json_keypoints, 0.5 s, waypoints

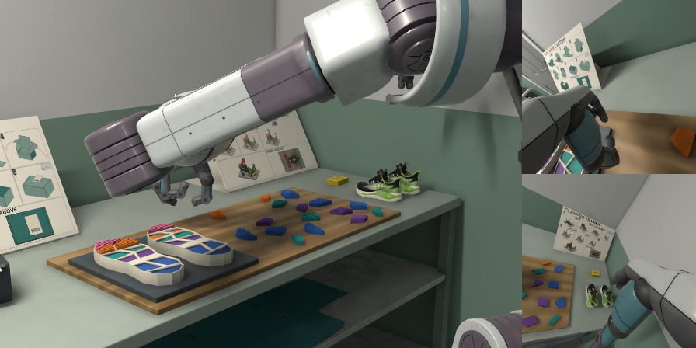R 651 -183 335, 0 0 -100, 100 0 0, 119, tips 21 -14 152, 30 130 154, 6 130 155. L 658 406 75, 0 -2 -100, -37 -93 2, 18, tips 24 -31 134, 25 -85 135, 9 -54 93. Base. Camera -872 719 539, 92 -30 -24, -31 -95 0
{"right": {"points": [650.4, -182.6, 454.5, 581.3, -182.9, 334.3, 720.3, -182.9, 334.7], "thumb": [21.3, -13.6, 151.9], "index": [30.0, 129.6, 153.6], "middle": [5.7, 130.3, 154.5]}, "left": {"points": [658.7, 407.6, 195.3, 651.2, 388.1, 75.6, 665.2, 423.3, 75.0], "thumb": [24.0, -31.3, 133.6], "index": [25.3, -85.2, 135.1], "middle": [8.7, -54.1, 92.6]}, "base": [0.0, 0.0, 0.000]}

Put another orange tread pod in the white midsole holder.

{"right": {"points": [650.5, -183.2, 453.2, 581.2, -183.2, 333.2, 720.2, -183.2, 333.3]}, "left": {"points": [733.0, 318.4, 167.3, 732.0, 298.9, 47.3, 733.7, 337.9, 47.3], "thumb": [24.1, -31.6, 133.6], "index": [25.3, -85.3, 135.9], "middle": [8.7, -54.2, 92.8]}, "base": [0.1, 0.0, 0.000]}
